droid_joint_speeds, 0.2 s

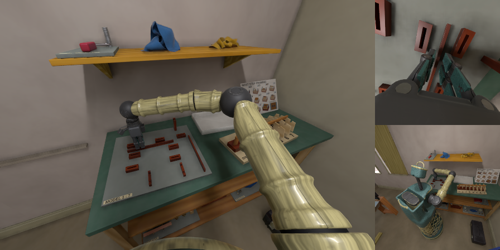R joints 103 -2 77 84 -75 -78 -27, 669 296 959, 0 0 -100, 94 35 0, 20. Torso joints 618. Base. Head 1 36. Camera 138 2 1483, 81 2 -58, 2 -100 0

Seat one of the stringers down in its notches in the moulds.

[-0.01, -0.01, -0.03, 0.00, -0.01, 0.03, 0.04, 0.82, 0.000, 0.000, 0.000, 0.00, 0.00, 0.00]
